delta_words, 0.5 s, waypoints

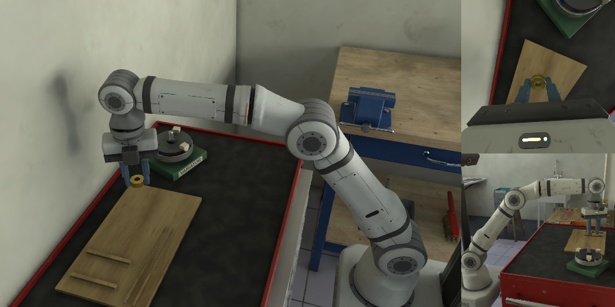R -209 615 684, 0 100 0, 98 0 18, 31. Base. Camera 708, 0 62 78, 100 0 0

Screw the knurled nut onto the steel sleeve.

R right 45 up 38 away 145 ccw 35 close 6 B500500500
